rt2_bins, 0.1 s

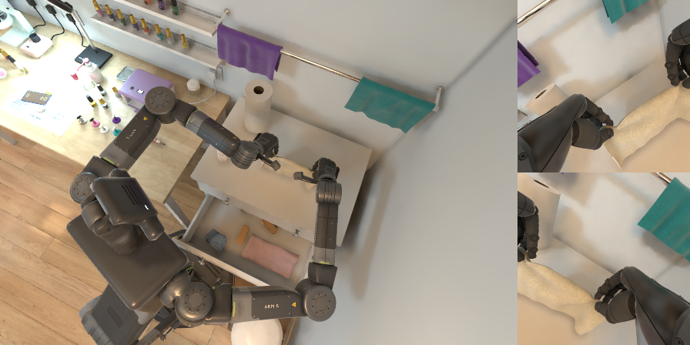R 639 -200 461, 13 21 -97, 92 34 20, 1, tips 17 37 124, 25 53 125, 4 54 125, -12 51 120, -27 50 109. L 583 -26 461, 22 -10 -97, -95 -24 -19, 0, tips 19 -38 125, 26 -53 127, 4 -50 125, -12 -47 120, -28 -49 109. Base. Camera 148 -302 1397, 33 25 -91, 69 -73 5

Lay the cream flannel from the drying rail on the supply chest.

0 123 127 124 129 127 126 255 128 128 128 128 128 128 128 128 128 128 128 128 128 128 128 125 127 125 129 125 127 255 128 128 128 128 128 128 128 128 128 128 128 128 128 128 128 128 128 128
